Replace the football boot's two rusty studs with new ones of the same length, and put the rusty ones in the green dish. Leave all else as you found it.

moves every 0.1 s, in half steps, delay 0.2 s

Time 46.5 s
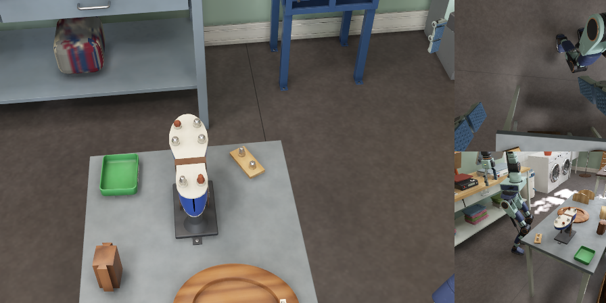C547 R629728533500600500544500410138e659638453

hold
B501499499
B505496497
B510491493
B515486490
B519482487
B524478484
B527474481
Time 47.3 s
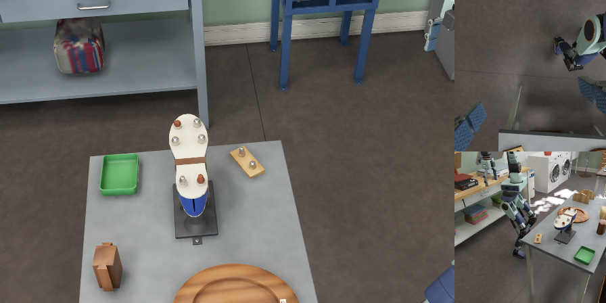C547 R626728535500600500543500410138e654638455

B530471479
B533468477
B535466475
B538463473
B540462472
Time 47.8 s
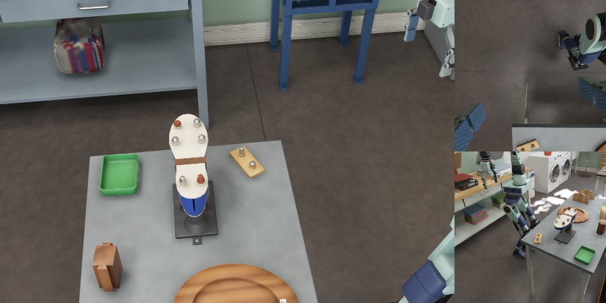C547 R614728545500600500536500407138e636638463

B540463473
B540462472
B539462472
B538463473
B537465474
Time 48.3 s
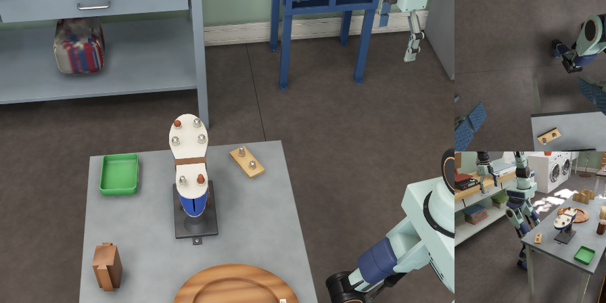C547 R598728561500600500526500403138e611638477

B536466475
B533468477
B530471479
B526475482
B522480485
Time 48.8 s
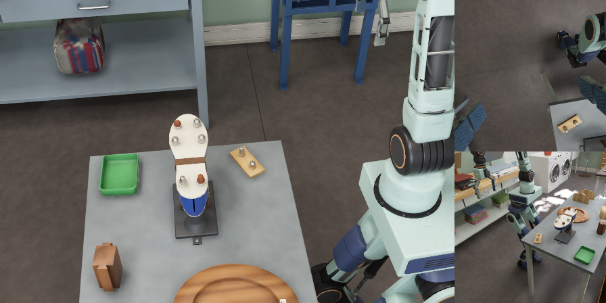C547 R584728577500600500516500401138e590638492

B518484488
B514487490
B509492494
B504496497
hold
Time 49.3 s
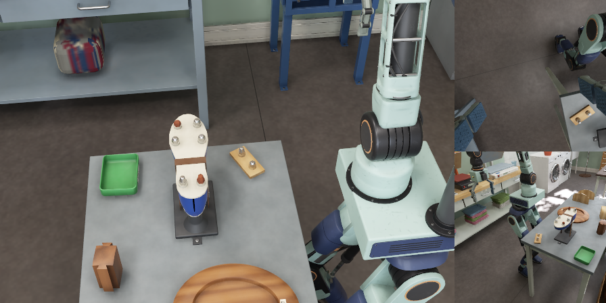C547 R577728587500600500511500401138e578638501

hold
hold
hold
R489502488500504500460
R475504473500510500460
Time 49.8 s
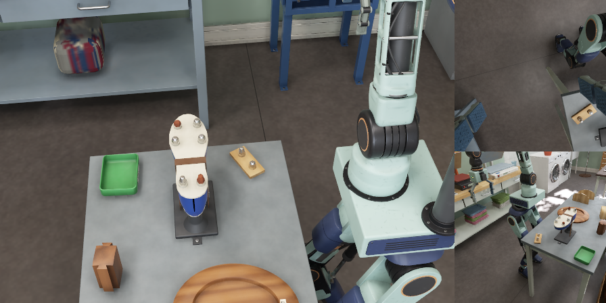C547 R577728588500600500510500401138e577638502

R456508452500518500460
R441512437500528500500
R428512423500538500500
R422514415500544500500
R416516410498550502460
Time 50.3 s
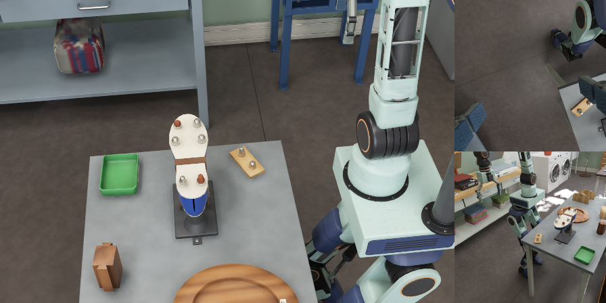C547 R568730578500600500496500400138e577636494

R418514412498552502460
R418514412498552502460
R418516412498552502460
R420516411498554502460
R416516410498554502460
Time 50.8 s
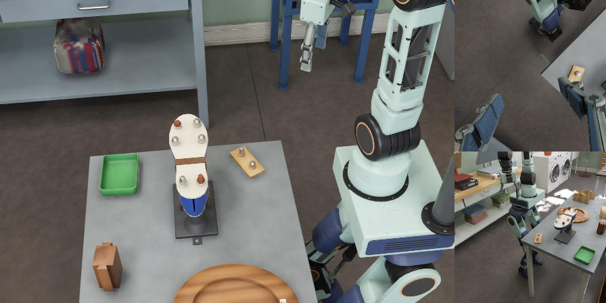C547 R546734554500600501451501413083e579634477

R416514410498554502500
R416514410498554502500
R418514414498552502500
R418516414498552502500
R414516410498554502500
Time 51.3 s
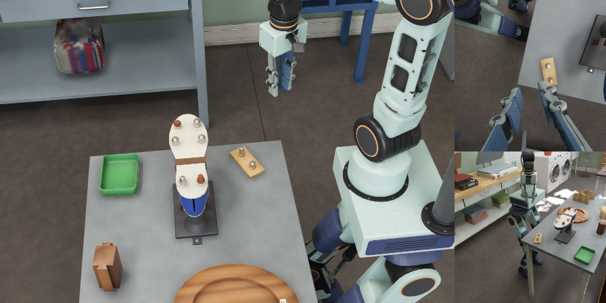C547 R524738529501600501415501447029e580635470

R416514412498554502500
R416516410498554502500
R416516412498554504500
R416516412498552504500
R416514412498550502500
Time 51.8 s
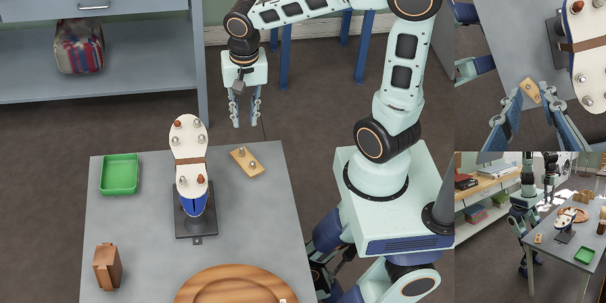C547 R501742505501600501400502494029e575634475

R422514419498542502500e438512553
R433512429498534502500
R452508450498524504500
R466506465498514502500
R483502483498506502500
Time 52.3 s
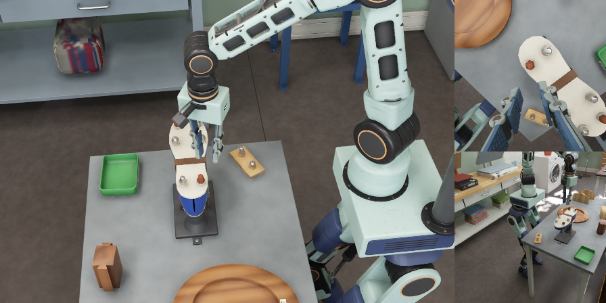C547 R481746483501600501406501535029e559637488

R494500496498502502500
R500500502
hold
hold
hold
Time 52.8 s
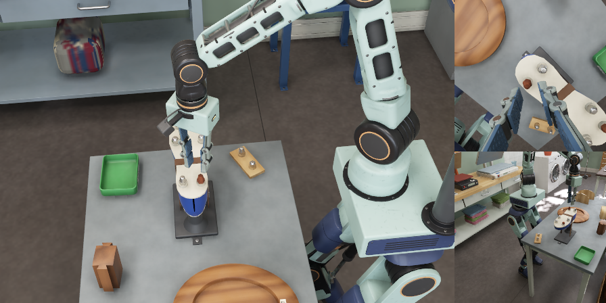C547 R476747478500600500409500541029e555638490

R504512498
R506526498
R506534498
R506536498500500500490
R504534498
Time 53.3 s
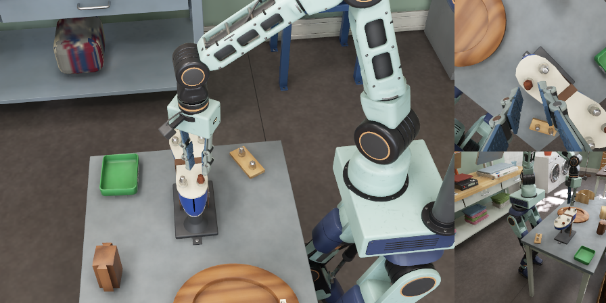C547 R477750478500600500409500542029e554639490

R500524498
R500512500
hold
R500500500
hold
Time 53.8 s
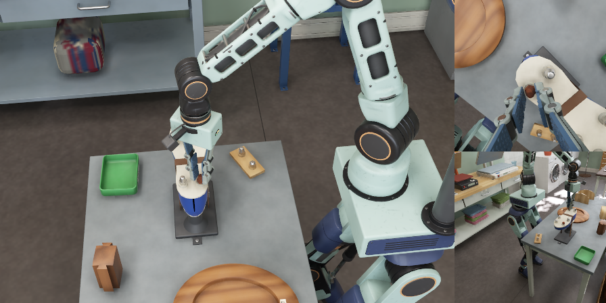C547 R478757477500600500409500542019e551640492

hold
R500504500
R500506500
R500508500
R500508500
R500508500
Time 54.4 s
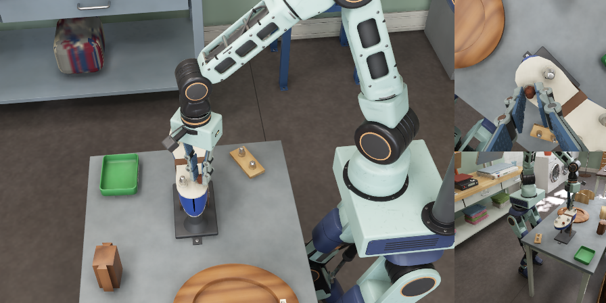C547 R478758477500600500409500542019e550640492

R500508500
R500508500
R500500500
hold
hold
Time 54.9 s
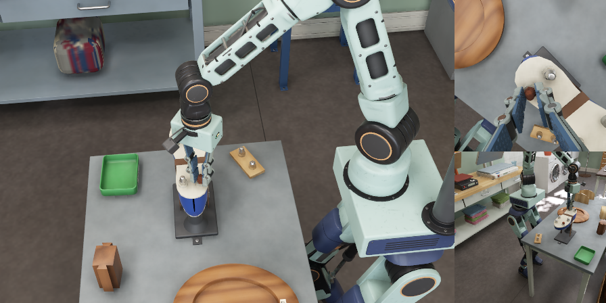C547 R478759477500600500409500542018e549640492

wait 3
R500498500
hold
R500498500
R500498500500500500490
hold
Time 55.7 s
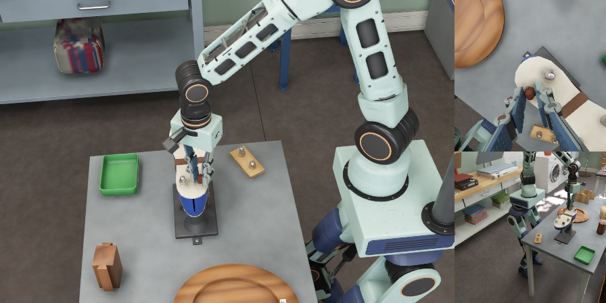C547 R478759477500600500409500542019e550640492

R500500500
hold
hold
hold
hold
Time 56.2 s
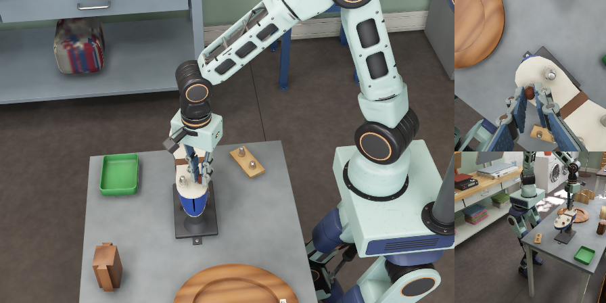C547 R478759477500600500409500542015e550640492

hold
R500500500500480500500
R500500500500456500500
R500500500500424500500
R500500500500400500500e499506522
R500500500500390500500
R500500500500390500500e497508530
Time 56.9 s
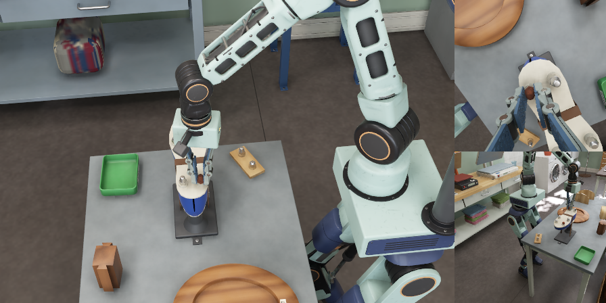C547 R478759477500600500400500501015e550641493

R500500500500388500500
R500500500500390500500e496510536
R500500500500390500500
R500500500500388500500e494516544
R500500500500390500500
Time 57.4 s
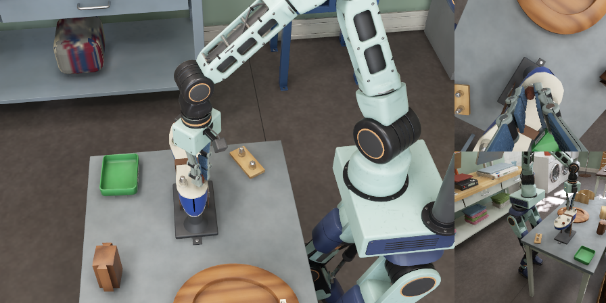C547 R478758477500600500449500414015e549643502

R500500500500390500500e490524550
R500500500500390500500
R500500500500390500500e488532555
R500500500500390500500
R500500500500390500500
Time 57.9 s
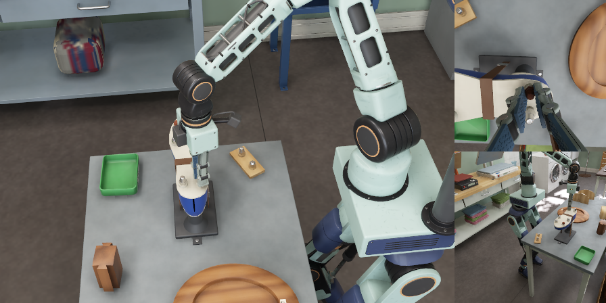C547 R478758477500600500549500413015e547648514

R500500500500390500500e482546555
R500500500500388500500
R500500500500390500500
R500500500500390500500e480552545
R500502500500392500500
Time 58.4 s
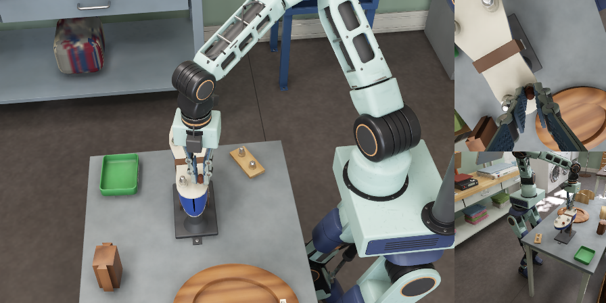C547 R478758478500600500600500499015e543659529

R500502500500388500500
R500502500500388500500e479552533
R500502500500394500500
R500502500500416500500
R500502500500444500500e489528513
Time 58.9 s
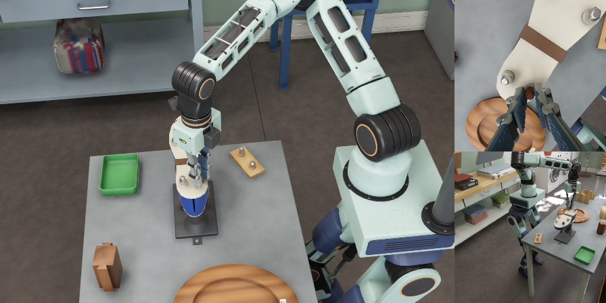C547 R478758478500600500551500586015e539673539

R500502500500470500500
hold
hold
R500502500500500500510
hold
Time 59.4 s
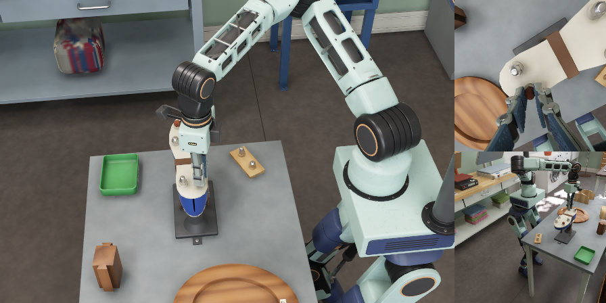C547 R478758478500600500517500598015e536679543

hold
hold
R502500498500506500500
R500500500500536500500
R500500500500570500500
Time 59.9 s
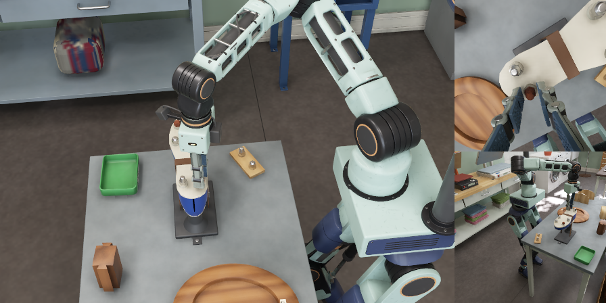C547 R478758478500600500518500598025e536679543

R500498500500592500500e513462477
R500498500500606500500
R500498500500610500500
R500500500500610500500e518450463
R500500500500610500500
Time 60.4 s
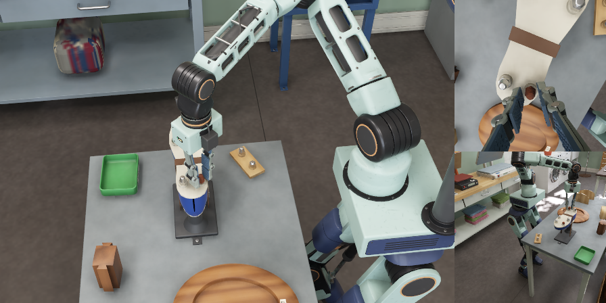C547 R478758478500600500581500559025e539671538

R500500502500612500500
R500498500500612500500e518456455
R500498498498608500500
R498500500498610502500
R500500500500608500500e514462449
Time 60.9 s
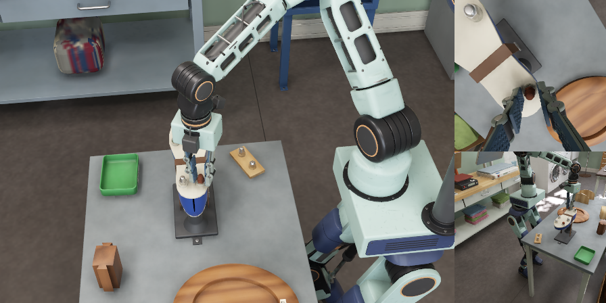C547 R478758477500600500591500459025e544657526

R500498500500610500500
R498498500500610500500e510470450
R500500500500612500500
R500500500500610500500e508478454
R500500500500612500500
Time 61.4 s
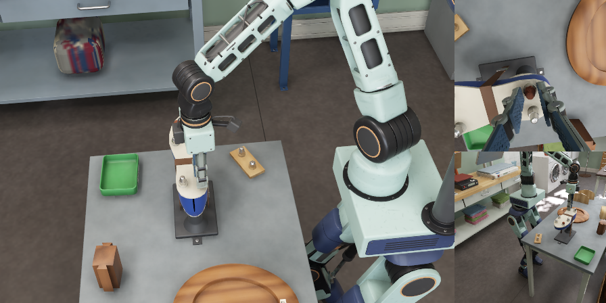C547 R478758477500600500511500401025e548647512

R500500500500610500500
R500500500500610502500e506486464
R500498500500608500500
R500498502500610500500
R500500500500610500500
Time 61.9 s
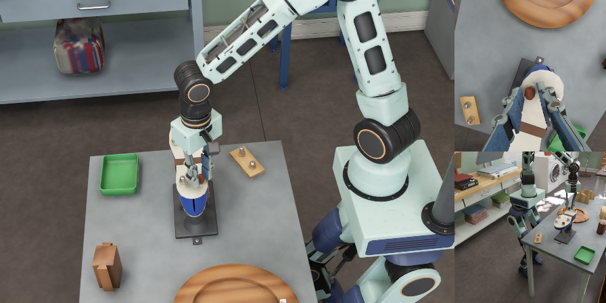C547 R478758477500600500419500441025e549642500

R502500500500612502500e505494478
R500500500500608500500
R500500500500598500500
R500500500500582500500
R500500500500550500500
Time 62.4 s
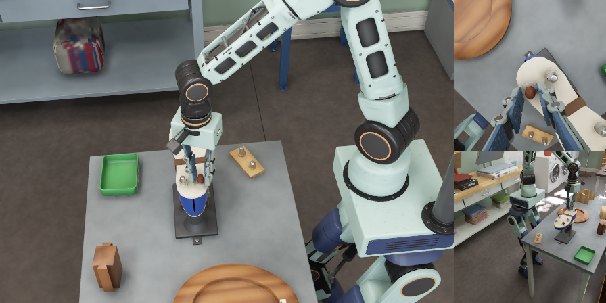C547 R478758478500600500407500538025e550640493

R500500500500518500500
hold
R500500500500500500486
hold
hold
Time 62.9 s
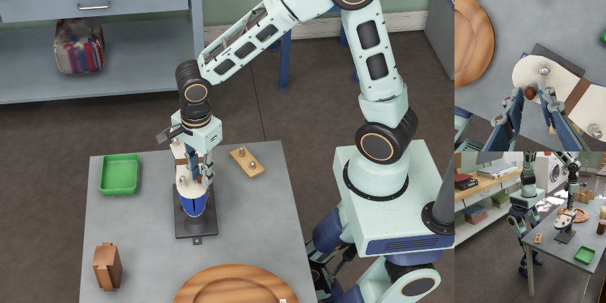C547 R478758477500600500424500565025e550640490

hold
hold
R500500500500500500495
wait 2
R500500500500464500500
R500500500500428500500e503504516
R500500500500404500500
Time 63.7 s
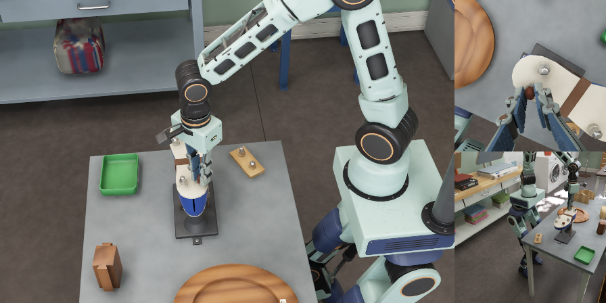C547 R478758477500600500424500565015e550640490

R500500500500394500500
R500500500500392500500e499504524
R500500500500390500500
R500500500500388500500e497508532
R500500500500388500500
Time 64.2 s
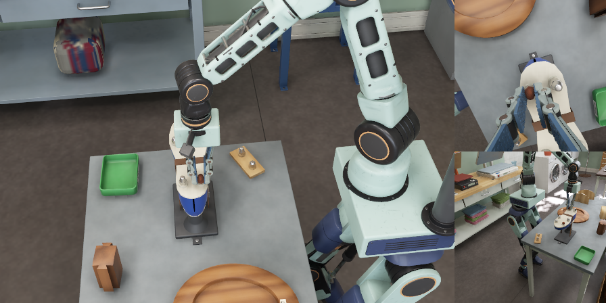C547 R478758477500600500401500484015e550641495

R500500500500390500500
R500500500500392500500e494514540
R500500500500390500500
R500500500500390500500e490522548
R500500500500390500500
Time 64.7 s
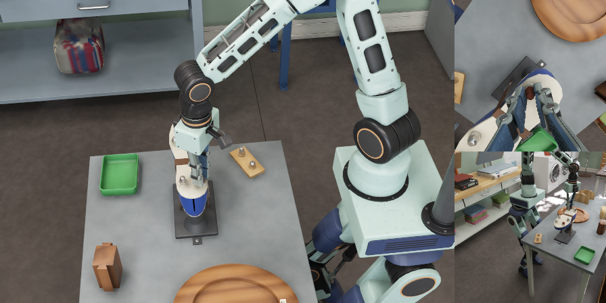C547 R478758477500600500465500406015e549644504

R500500500500392498500e488530553
R500500500500392498500
R500500500500390500500e487536557
R500500500500388500500
R500500500500388500500
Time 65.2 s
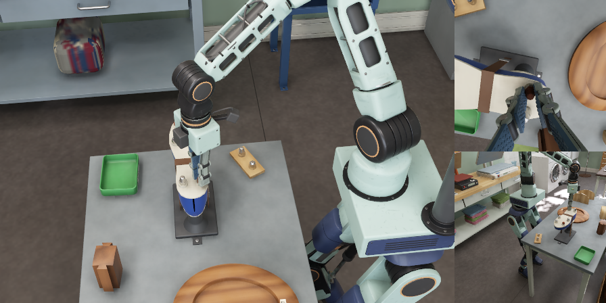C547 R478758477500600500563500422015e546651518

R500500500500388498500e482550553
R500500500500392498500
R500500500498390500500
R500500500498388500500e482554545
R500500500500390500500
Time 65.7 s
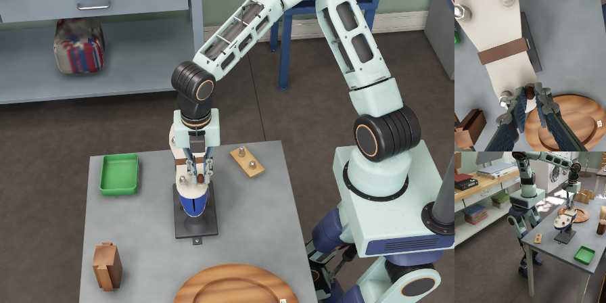C547 R478758478500600501599500515015e542662531

R500500500500390500500
R500500500500400500500e481550529
R500500500500416498500
R500500500500450498500
R500500500500484500500
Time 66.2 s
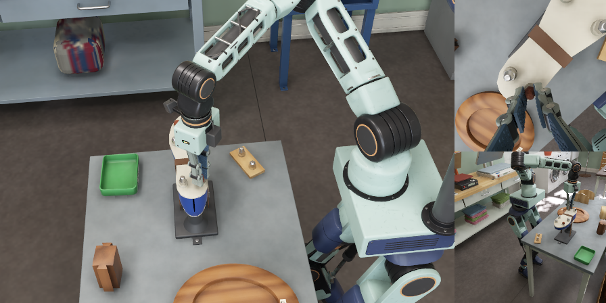C547 R478758478500600500539500592015e537676541

hold
hold
R500500500500500500510
hold
hold
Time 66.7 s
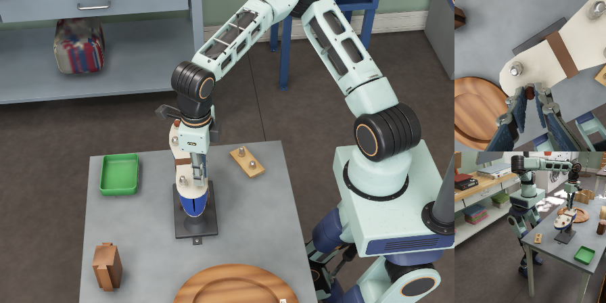C547 R478758478500600500518500598015e536679543

hold
R502500498500520500500
R500500500500554500500
R500500500500582500500e513466481
R500500500500600500500
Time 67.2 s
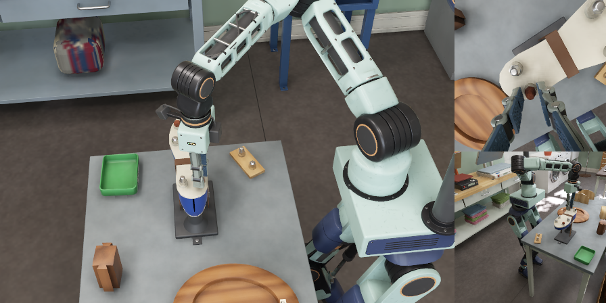C547 R478758477500600500523500597025e536678542

R500500500500610500500
R500498500500610500500e519450467
R500498500500610500500
R500500500500608502500
R500500500500610502500e520456457
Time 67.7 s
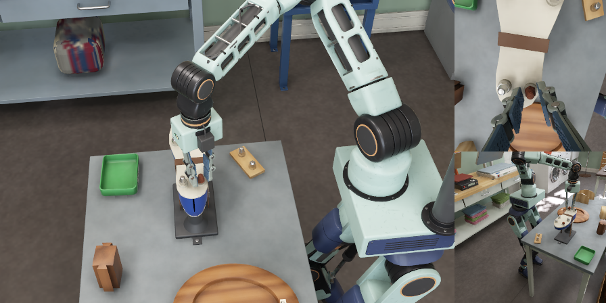C547 R478758477500600500592500540025e541666535

R500498500500610500500
R500500500498612500500
R500500500500608500500e514462449
R500498502500612500500
R498498500500610500500
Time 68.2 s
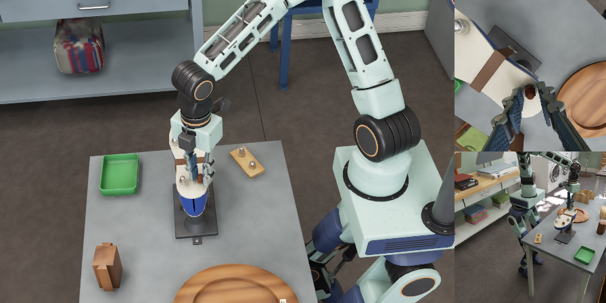C547 R478758477500600500581500442025e546653522

R500500500500610500500e510472450
R500500498500608502500
R500500500500610502500e510480458
R500498500500610500500
R500500502498610500500
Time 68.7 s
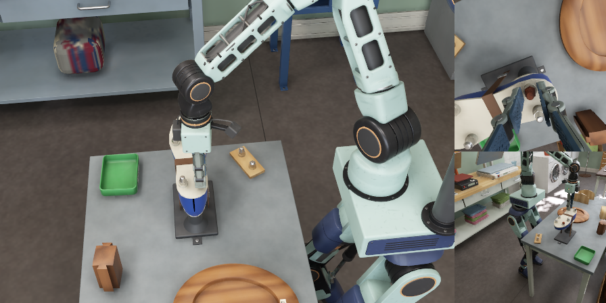C547 R478758478500600500490500401025e548645507

R500500500500612500500
R502500500500610500500e505490470
R498500500500608502500
R500500500500610500500
R500498498500610500500
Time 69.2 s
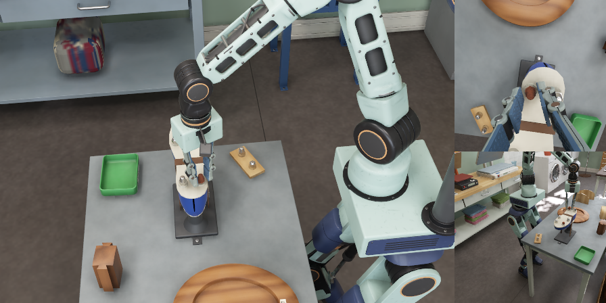C547 R478758477500600500409500459025e550641497

R500498500500606500500e503496484
R500500500500594500500
R500500502500568500500
R500500500500530500500
hold
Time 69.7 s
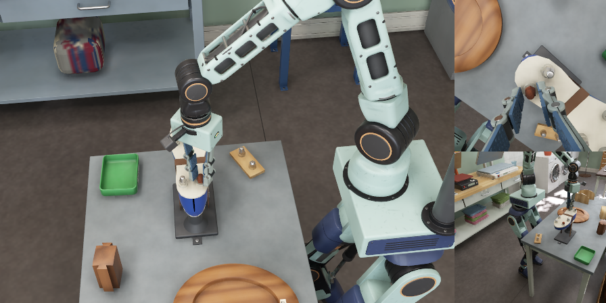C547 R478758478500600500416500554025e550640491

hold
R500500500500498500486
hold
hold
hold
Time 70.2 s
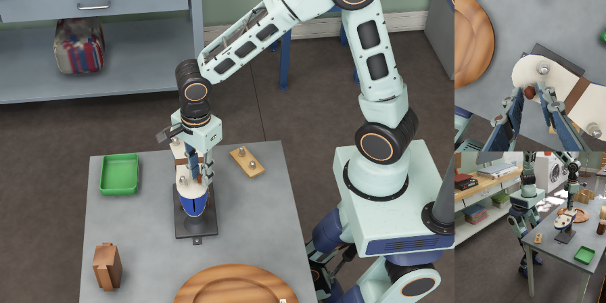C547 R478758478500600500424500565025e550640490

hold
R500500500500500502495
hold
hold
R498500500500466500500
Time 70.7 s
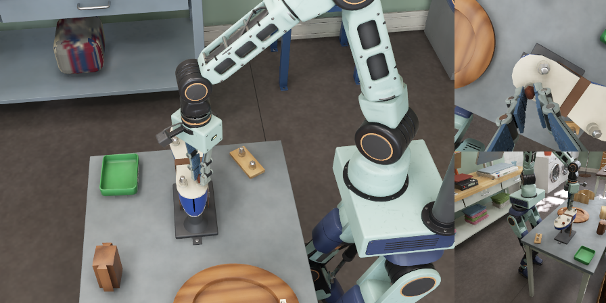C547 R478758478500600500424500565015e551640490

R498500500500430500500
R500500500500408500500e497504520
R500500500502396500500
R500500500500390500500
R500500500500390500500e497508528
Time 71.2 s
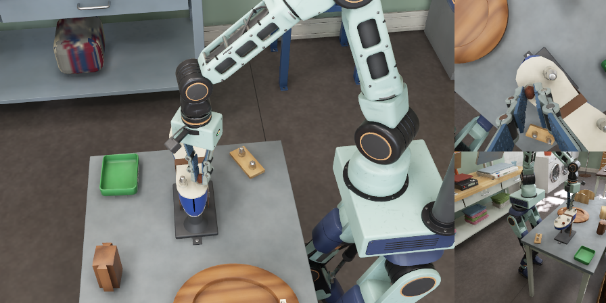C547 R478758478500600500403500526015e550640492

R500500500500386500500
R500500500500390498500
R500500500500392500500e494512536
R500500500500390500500
R500500500500390500500e492518544
